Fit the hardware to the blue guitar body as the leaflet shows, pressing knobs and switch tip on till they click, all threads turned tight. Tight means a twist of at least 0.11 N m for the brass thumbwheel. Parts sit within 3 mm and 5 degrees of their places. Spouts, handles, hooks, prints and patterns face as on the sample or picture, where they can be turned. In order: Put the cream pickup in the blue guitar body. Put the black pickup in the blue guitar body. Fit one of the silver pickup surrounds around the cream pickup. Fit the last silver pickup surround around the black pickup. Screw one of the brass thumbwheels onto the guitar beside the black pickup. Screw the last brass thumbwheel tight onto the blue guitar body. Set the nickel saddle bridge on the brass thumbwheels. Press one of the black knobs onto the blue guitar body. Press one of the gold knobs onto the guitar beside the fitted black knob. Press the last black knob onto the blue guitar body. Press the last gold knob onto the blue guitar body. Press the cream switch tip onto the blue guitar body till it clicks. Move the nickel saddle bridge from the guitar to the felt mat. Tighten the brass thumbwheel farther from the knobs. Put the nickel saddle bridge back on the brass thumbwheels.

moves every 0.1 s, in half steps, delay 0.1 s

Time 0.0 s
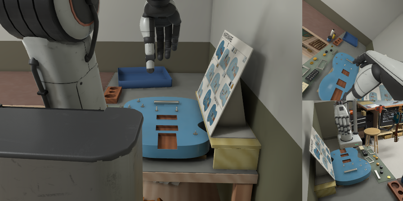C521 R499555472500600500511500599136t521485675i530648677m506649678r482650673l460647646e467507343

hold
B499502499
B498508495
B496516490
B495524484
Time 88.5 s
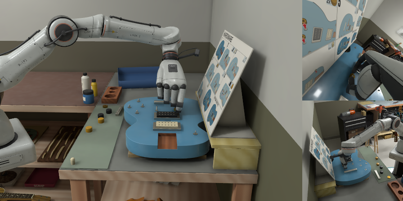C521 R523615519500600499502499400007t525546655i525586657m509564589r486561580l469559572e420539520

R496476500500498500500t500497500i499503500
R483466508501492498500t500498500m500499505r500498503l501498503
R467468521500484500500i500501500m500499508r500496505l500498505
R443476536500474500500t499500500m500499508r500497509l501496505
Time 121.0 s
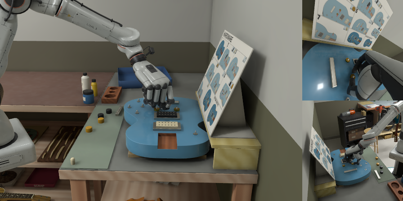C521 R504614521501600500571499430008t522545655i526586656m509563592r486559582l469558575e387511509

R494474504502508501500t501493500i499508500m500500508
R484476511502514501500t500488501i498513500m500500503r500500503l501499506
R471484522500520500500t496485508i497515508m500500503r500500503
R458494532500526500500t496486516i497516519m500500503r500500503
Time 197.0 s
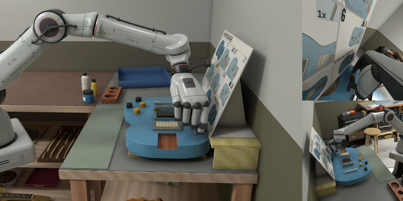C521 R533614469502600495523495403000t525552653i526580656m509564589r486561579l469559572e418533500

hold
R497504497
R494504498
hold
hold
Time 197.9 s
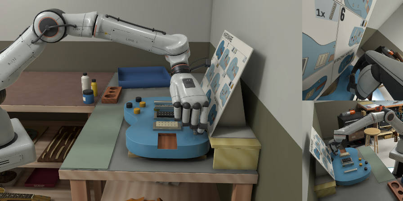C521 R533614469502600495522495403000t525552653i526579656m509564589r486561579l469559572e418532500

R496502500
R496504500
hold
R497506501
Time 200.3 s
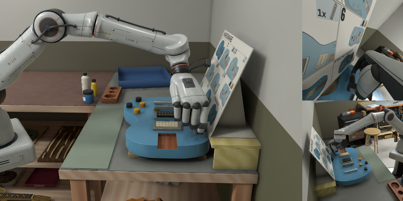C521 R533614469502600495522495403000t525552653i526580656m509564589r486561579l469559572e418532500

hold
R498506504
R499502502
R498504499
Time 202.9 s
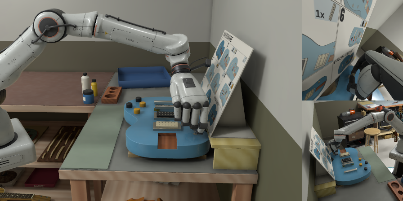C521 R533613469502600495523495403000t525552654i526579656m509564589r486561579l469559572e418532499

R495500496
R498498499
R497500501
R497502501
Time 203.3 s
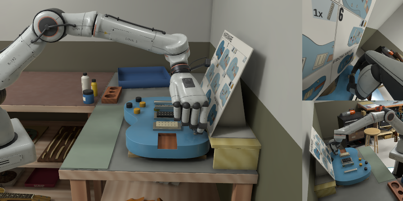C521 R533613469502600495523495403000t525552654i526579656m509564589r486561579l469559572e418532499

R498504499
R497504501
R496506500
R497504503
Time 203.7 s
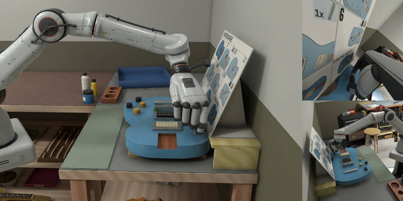C521 R533613469502600495522495403000t525552654i526579656m509564589r486561579l469559572e418532500

R498500504
R501502503
R499500502
R499498502
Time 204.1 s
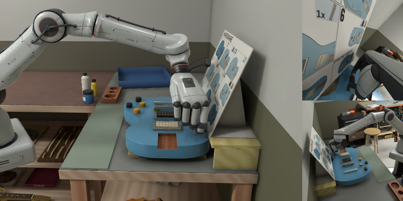C521 R533613469502600495522495403000t525552654i526579656m509564589r486561579l469559572e418532500

R497500501
R498498499
hold
R497500501
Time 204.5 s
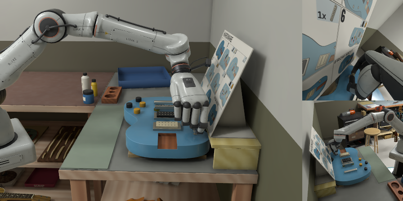C521 R533613469502600495522495403000t525552654i526579656m509564589r486561579l469559572e418533500

R497504501
R498504499
hold
R496504498
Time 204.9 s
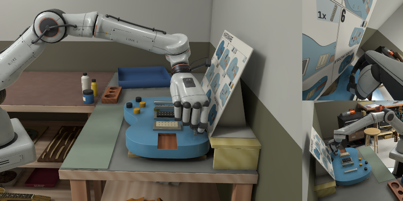C521 R533613469502600495522495403000t525552654i526579656m509564589r486561579l469559572e418533500

R496502498
R498500499
hold
R496498498
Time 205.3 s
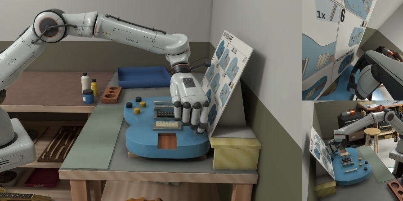C521 R533613469502600495522495403000t525552654i526579656m509564589r486561579l469559572e418533500

R496498498
R498502499
hold
R498504499
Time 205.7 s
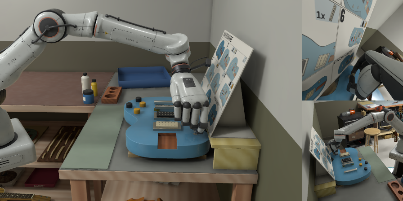C521 R533613469502600495522495403000t525552654i526579656m509564589r486561579l469559572e418532500

hold
R498502499
R496500498
hold
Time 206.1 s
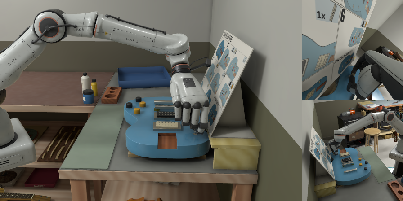C521 R533613469502600495522495403000t525552654i526579656m509564589r486561579l469559572e418533500

R497498501
hold
R496502498
R496504498
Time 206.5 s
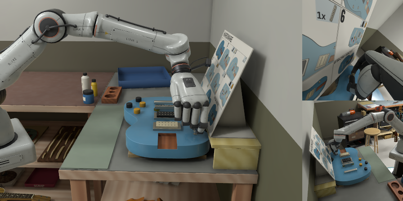C521 R533613469502600495522495403000t525552654i526579656m509564589r486561579l469559572e418532500

R497504501
hold
R498502499
R497500501
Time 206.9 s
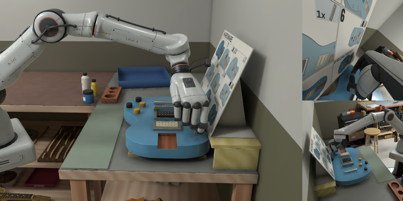C521 R533613469502600495522495403000t525552654i526579656m509564589r486561579l469559572e418532500

hold
R496498500
R497498501
R497500501
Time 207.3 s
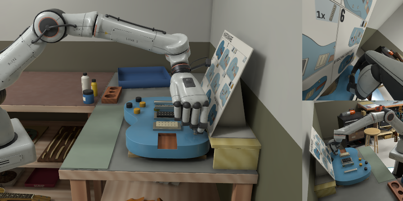C521 R533613469502600495522495403000t525552654i526579656m509564589r486561579l469559572e418532500

R497502501
R497504501
hold
R497504501
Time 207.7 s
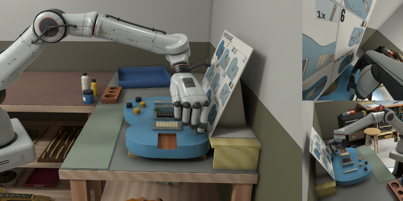C521 R533613469502600495522495403000t525552654i526579656m509564589r486561579l469559572e418532500

R497502503
R497500501
R499500502
R499498502
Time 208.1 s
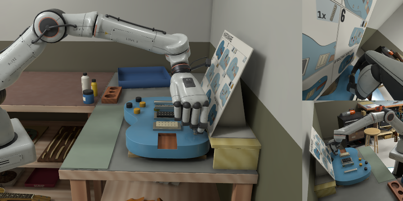C521 R533613469502600495522495403000t525552654i526579656m509564589r486561579l469559572e418532500

R498498499
R498502499
R497504501
hold
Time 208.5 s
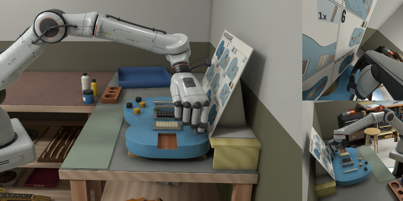C521 R533613469502600495522495403000t525552654i526579656m509564589r486561579l469559572e418533500

R496504498
hold
R498500499
hold
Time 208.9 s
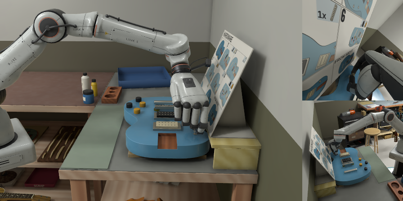C521 R533613469502600495522495403000t525552654i526579656m509564589r486561579l469559572e418533500

R499500497
R497498497t503516492i503485492
R497500497
R497502497
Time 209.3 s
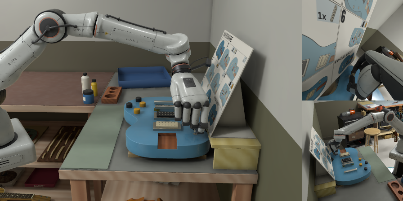C521 R533613469502600495523495403000t525552654i527579656m509564589r486561579l469559572e418533500

R499504497
R499504497
R497504497
R497502497
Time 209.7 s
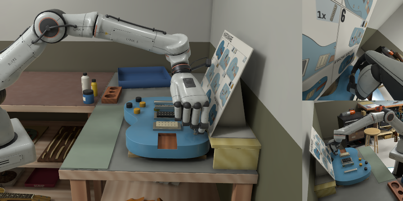C521 R533613469502600495523495403000t525552653i527579656m509564589r486561579l469559572e418533500

hold
hold
R497504497t503519491i503482490
R497506497t503521490i503480488
R496508498t503522489
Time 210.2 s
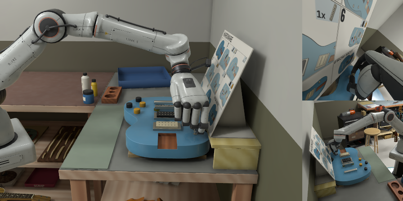C521 R533614469502600495523495403000t525552653i526579656m509564589r486561579l469559572e418533500

R494512498
R494512498i503480488
R494514498
hold
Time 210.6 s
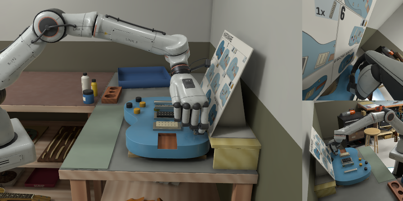C521 R533614469502600495523495403000t525552653i527579656m509564589r486561579l469559572e418532500

hold
R494516498
R494520499
R494524499
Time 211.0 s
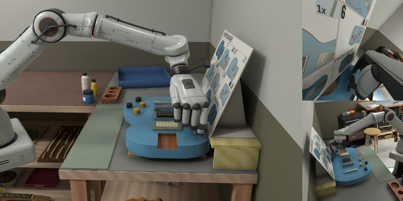C521 R533615469503600495523495403000t525552653i526579655m509564589r486561579l469559572e418532500

R494526499
hold
R494524499
R494524499501500503500
hold
R494522499
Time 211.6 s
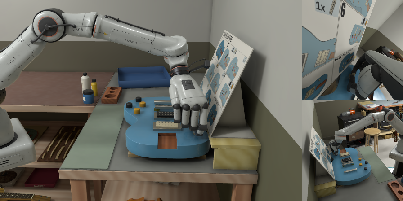C521 R533615469503600495523495403000t525552652i526579655m509564589r486561579l469559572e418532500

R496516500
R498508499503500503500
R500500500505500504500
R503496499504500502500t502516493i503484492
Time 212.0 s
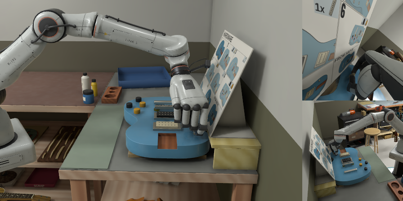C521 R533615469502600497523496403000t525552653i526579655m509564589r486561579l469559572e418532499

R500494500t501506497i501494497
R500496500t501499500i500500499
Rt501499499i500501499
Rt501498499i500501499
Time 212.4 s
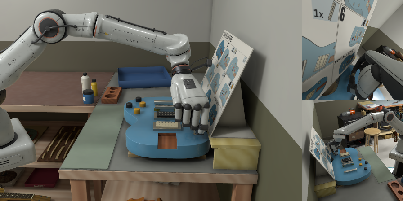C521 R534614469502600498523497403000t524551653i526581656m509564589r486561579l469559572e418533499

Rt501498500i500502500
Rt501496501i500503500
Rt500497500i499504500
Rt499498500i499504500m500499505r500498503l501498503
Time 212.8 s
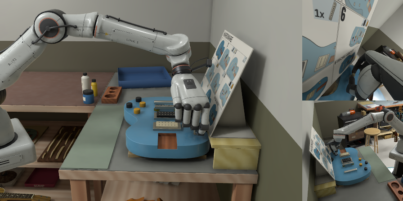C521 R534614469502600498523497403005t525547653i526584655m509564589r486561579l469559572e418533499

Rt499499501i499503501m500499508r500499505l500498505
Rm500499508r500495507l501496505
R497492501502500501500i500501501m499500509r500498508l501498506
R498486499m499499508r500500506l501500505
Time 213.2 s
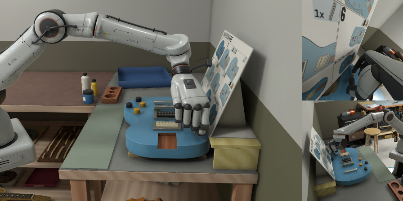C521 R534614469501600498523498403008t524546654i525587656m509562597r486557586l469556577e418533499

R498482499502500501500t500499500i500501500m500499505r500501505l501500505
R497484501504500500500m500500503r500500503
R497488501m500501502r500500503l500500502
Rr500499502l500500502
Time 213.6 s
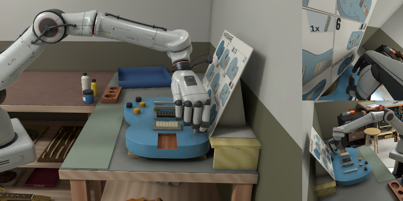C521 R534611470501600500523500403009t524545654i525589656m509561604r486558592l470555583e418533499

hold
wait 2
R496498500t500503500i500497500
Rt500505500i500495500
hold
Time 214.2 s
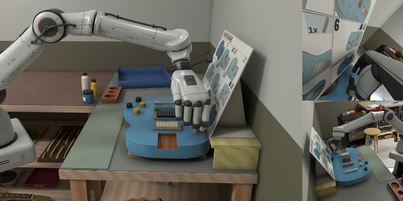C521 R533611470501600500523500403007t524546654i525588657m509562605r486557594l470555585e418532498

Rt500503500i501495500
Rt500502500i501495500
Rt500502500i501495500
Rt500503500i500495500
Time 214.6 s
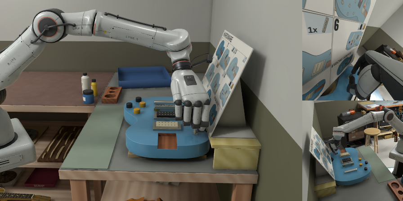C521 R533611470501600500523500403000t524550654i526582657m509562605r486557594l470555585e418532498

Rt500503500i500495500
Rt500504500i500500499
Rt501503498i501495497r500500499l501500499
Rt502512493i503487492m500500496r500501496l501501497
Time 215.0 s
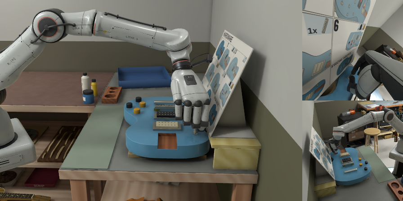C521 R533611470501600500523500403000t524552655i526580657m509562605r486557594l470555585e418532498

Rt503519489i504480488r500500496l501501496
R497500501t503523487i504478486m500500495r500500496l501501496
R497502501m500500495r500500496l501501496
R496508500r500500496
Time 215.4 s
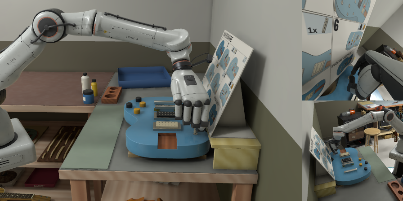C521 R533611469501600500523500403000t524552655i526579656m509562600r486557589l470556580e418532498

R496512500499502502500m500500496r500501496l500501497
R495516502i504478487m500500496r500501496l500500497
R493522501499500502500m500500496r499501496l500501497
R493526501m500500496r499501496l500501497
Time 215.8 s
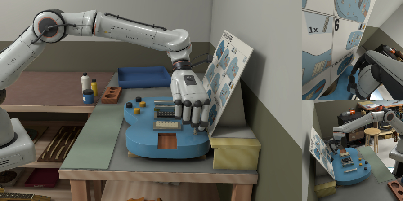C521 R533611470501600500522499402000t524552655i527579656m509562594r486558584l470557576e418532499

R493530501m500501496l500501497
R493532501499502502500
Rm500501498r500502498l500501499
hold
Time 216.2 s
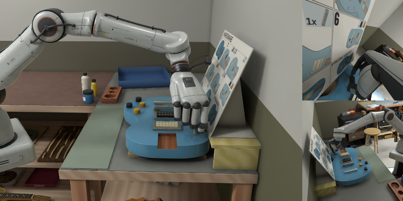C521 R533613469502600499522498402000t524551655i527578655m509563590r486558581l469559573e418532499

hold
R497514503
R497508503
R499500502
R501494503
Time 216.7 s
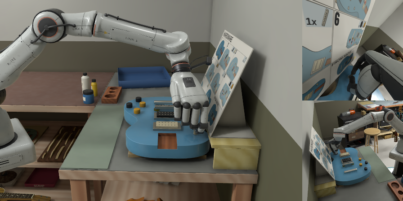C521 R533613469502600499522499402000t524552655i527578655m509564589r486560580l469560572e418532499

hold
hold
Rt503518490i503483490r500501499
R499498502t501506497i501494497r500501500
Rt501499500i501500500r500499500
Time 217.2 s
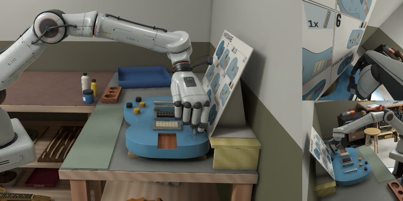C521 R533612469501600499522499402000t523551655i526578656m509564589r486560579l469560572e418533499

Rt501498500i501501500r500499500
Rt500497500i500502500
Rt500497500i500503500
Rt500495500i499507500m500499503r500500502l500499502
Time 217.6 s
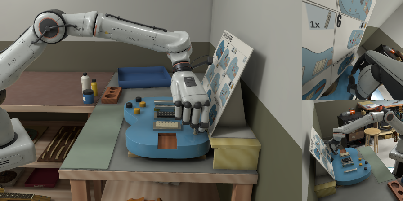C521 R533612469501600499522499402001t524549655i527580656m509564589r486560580l469560573e418533499

Rt500497500i498508500m500499508r500499502l500500504
Ri498505500m500499508r500498508l500499505
R497496501m500500509l501497508
R497486501t501500499m500500503
